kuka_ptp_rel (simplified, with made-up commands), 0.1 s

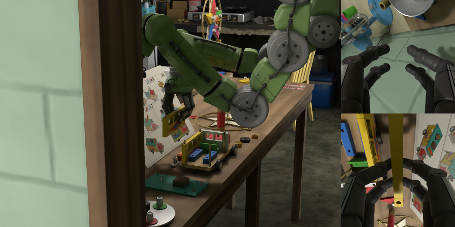R joints -14 -4 50 59 48 -131 62, 510 -93 151, 1 0 -100, 100 -1 1, 7, tips 19 -11 146, 18 11 146, -18 11 146, -18 -11 146. L joints 16 2 17 117 144 110 99, 575 338 320, 68 20 -71, -68 54 -50, 27, tips 18 21 146, 18 -22 147, -18 -22 147, -18 21 147. Torso joints 835. Base. Camera -210 1567 677, 40 -88 -27, -91 -41 -1

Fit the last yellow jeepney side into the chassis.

R: PTP_REL {A1 -0.56, A2 -5.68, A3 4.82, A4 2.61, A5 2.41, A6 -3.34, A7 2.97}
R: GRIP(0.0)
L: GRIP(26.3)
